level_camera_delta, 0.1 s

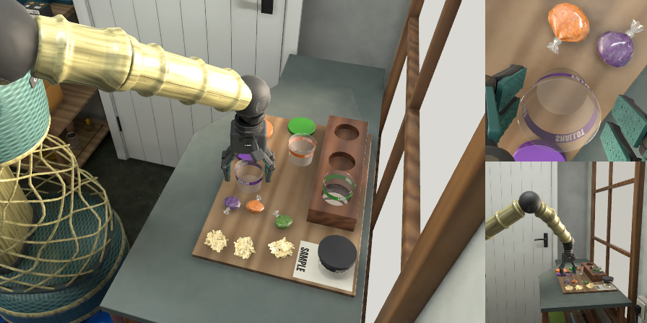R 17 764 714, 0 100 1, -100 0 2, 86. Camera 1631, 0 71 70, 100 -1 0

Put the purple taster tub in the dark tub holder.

R500500501500500500478
